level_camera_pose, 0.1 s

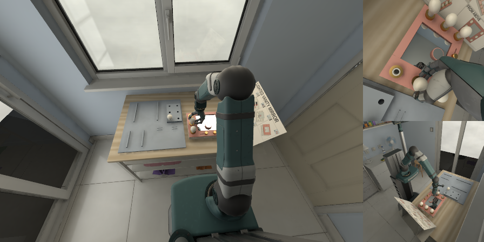R 80 685 547, -59 80 10, 79 60 -13, 40, tips 14 19 124, 25 74 125, 6 76 125. Base. Head -5 52. Camera 1528, 0 79 62, 100 0 0
R520671387441580510579560487040t500500500i500500500m500500500 B500500500 E500500

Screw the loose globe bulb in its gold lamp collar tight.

R520671387443580480576560526042t500499500i500502500m500499500
